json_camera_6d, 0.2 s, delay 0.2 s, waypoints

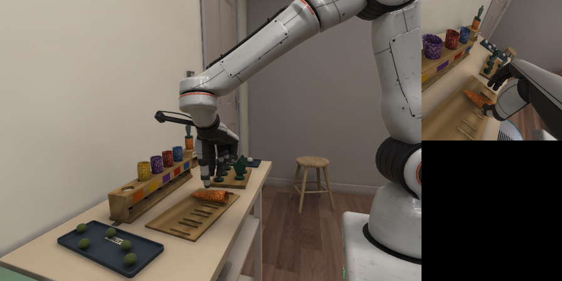R 2 109 748, 3 96 28, 33 -27 91, 55, tips 21 29 177, 33 105 178, 9 104 178, -14 57 94, -30 56 84. Base. Camera 1103, -4 -98 -19
{"arm": {"position": [0.002, 0.109, 0.748], "rotation": [-0.945, -0.067, 0.320, 0.326, -0.271, 0.906], "gripper": 0.055, "thumb": [0.021, 0.029, 0.177], "index": [0.033, 0.105, 0.178], "middle": [0.009, 0.104, 0.178], "ring": [-0.014, 0.057, 0.094], "little": [-0.030, 0.056, 0.084]}, "base": [0.000, 0.000, 0.000]}

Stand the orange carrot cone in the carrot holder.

{"arm": {"position": [0.020, 0.118, 0.742], "rotation": [-0.908, -0.157, 0.388, 0.414, -0.193, 0.890], "gripper": 0.055, "thumb": [0.021, 0.028, 0.177], "index": [0.033, 0.105, 0.178], "middle": [0.009, 0.104, 0.178], "ring": [-0.014, 0.056, 0.092], "little": [-0.031, 0.056, 0.084]}, "base": [0.000, 0.000, 0.000]}
